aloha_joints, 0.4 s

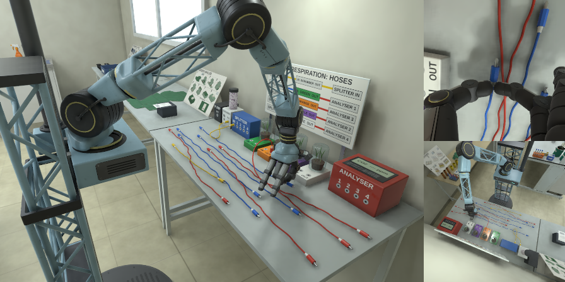R joints 41 55 35 102 124 -44 20, 697 -207 38, -3 -11 -99, -99 -13 5, 0, tips 0 -15 158, 30 109 169, 0 9 160, -30 110 169. Torso joints 606. Base. Camera -23 -839 659, 46 78 -43, 86 -51 0
[0.716, 0.967, 0.616, 1.772, 2.165, -0.765, 0.350, 0.00, 0.000, -0.015, 0.158, 0.030, 0.109, 0.169, 0.000, 0.009, 0.160, -0.030, 0.110, 0.169, 0.606, 0.000, 0.000, 0.000]

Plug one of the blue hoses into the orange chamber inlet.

[0.731, 0.961, 0.617, 1.784, 2.185, -0.765, 0.368, 0.00, 0.000, -0.011, 0.156, 0.030, 0.100, 0.174, 0.000, 0.002, 0.156, -0.030, 0.100, 0.174, 0.606, 0.000, 0.000, 0.000]
